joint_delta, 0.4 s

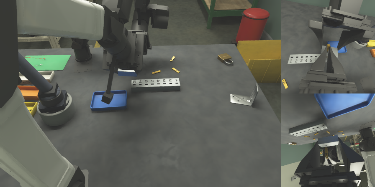R joints 63 -3 123 17 84 -7, 222 45 89, 21 65 -73, -95 30 -1, 60. L joints 16 4 130 52 29 83, 243 70 127, -29 -83 -48, -94 33 -1, 7. Camera 205 -455 458, 8 73 -68, 99 -15 -5

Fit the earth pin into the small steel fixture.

R500500500500500500490 L500508501497500494495
